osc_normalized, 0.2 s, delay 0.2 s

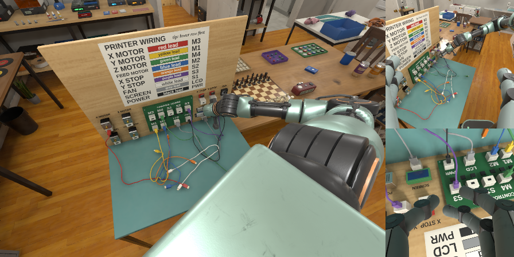R 498 -481 247, 67 -11 -73, 36 91 19, 15, tips 0 -23 146, 12 21 147, -12 -3 139. L 434 122 653, 0 -96 -29, -100 0 1, 126, tips 0 75 145, 12 -74 147, -12 -74 147. Base. Camera 114 -59 846, 45 -42 -79, -68 -73 0

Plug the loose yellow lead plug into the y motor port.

[-0.003, 0.004, 0.004, 0.000, 0.000, 0.000, 0.77, 0.000, 0.000, 0.000, 0.000, 0.000, 0.000, 0.000, 0.000, 0.000, -0.003, 0.010, 0.000, 0.000, 0.000, 0.000, -1.00, 0.000, 0.000, 0.000, 0.000, 0.000, 0.000, 0.000, 0.000, 0.000, -0.164, 0.133, 0.158]
